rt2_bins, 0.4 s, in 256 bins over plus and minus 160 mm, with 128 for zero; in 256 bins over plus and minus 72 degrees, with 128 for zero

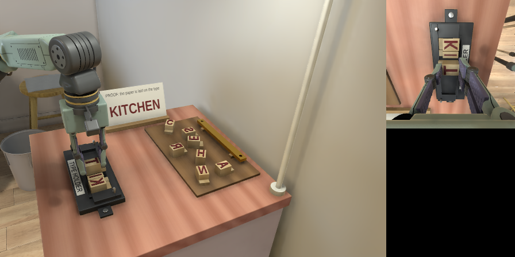R 501 21 67, 0 0 -100, -100 1 0, 33. Base. Camera 421 -553 495, 43 74 -52, 88 -48 6

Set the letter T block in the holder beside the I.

0 128 127 126 128 128 128 198 128 128 128
